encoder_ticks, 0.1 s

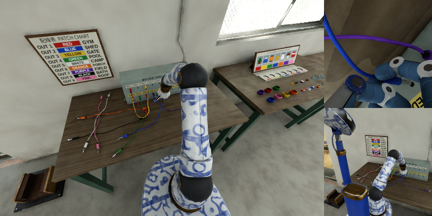R joints 16 40 11 94 -6 24 -8, 654 -66 52, 39 2 -92, 92 6 39, 14, tips 0 28 100, 8 0 129, -8 0 130. Torso joints 483. Base. Camera 15 128 705, 63 -19 -75, -29 -96 0
2228,2502,2170,3117,1985,2326,1956,14,0,28,100,8,0,129,-8,0,130,483,0,0,2048

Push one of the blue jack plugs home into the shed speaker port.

2223,2516,2164,3089,1981,2339,1958,0,0,28,100,-5,0,120,5,0,121,483,0,0,2048
